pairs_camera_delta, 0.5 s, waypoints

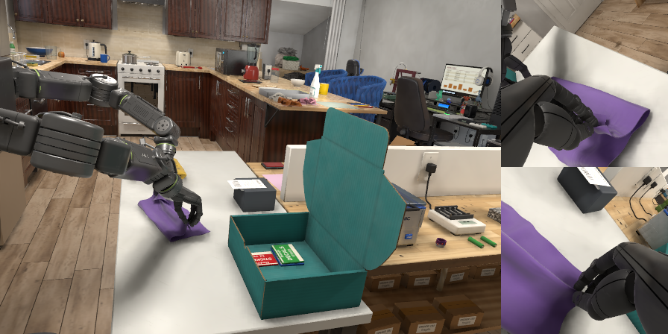R -174 145 1023, -7 94 34, 80 -15 58, 0, tips 14 38 102, 18 51 105, 3 48 104, -10 44 102, -23 46 92. L -287 77 1184, -10 95 31, -11 -32 94, 0, tips 12 -42 102, 19 -46 106, 3 -43 104, -11 -39 102, -23 -41 92. Base. Camera 1302, 9 -95 -31

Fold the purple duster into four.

R: position x=+15 y=+27 z=+22 rotation rx=+0.2 ry=+0.0 rz=-0.5 thumb thumb_x=+1 thumb_y=+12 thumb_z=-5 index index_x=-1 index_y=-12 index_z=-4 middle middle_x=+0 middle_y=-3 middle_z=-2 ring ring_x=+0 ring_y=+1 ring_z=+0 little little_x=+0 little_y=+1 little_z=+0 | L: position x=+18 y=+26 z=+25 rotation rx=+0.2 ry=-0.2 rz=-0.3 thumb thumb_x=+3 thumb_y=-11 thumb_z=-5 index index_x=-2 index_y=+12 index_z=-5 middle middle_x=+1 middle_y=+3 middle_z=-1 ring ring_x=+0 ring_y=+0 ring_z=+0 little little_x=+0 little_y=-1 little_z=+0 | base forward=+0 left=+0 turn_left=+0.0
